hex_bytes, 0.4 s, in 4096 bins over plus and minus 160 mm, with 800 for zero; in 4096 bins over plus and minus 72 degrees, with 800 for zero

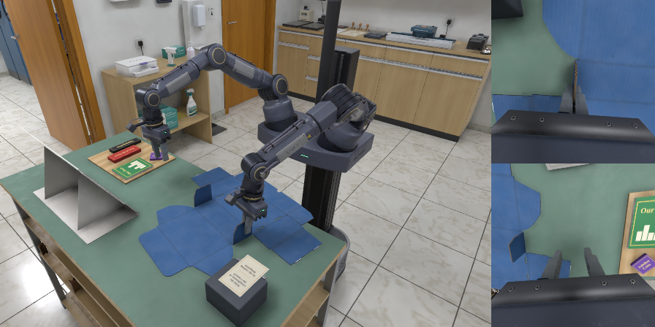R -312 629 1059, 9 99 -7, -76 12 64, 40. L 5 730 777, -11 99 -8, -62 -1 78, 2. Base. Camera 770, 0 53 85, 100 0 0

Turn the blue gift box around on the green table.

800800800800800800A317C58527F77E78038D9FF6800800800
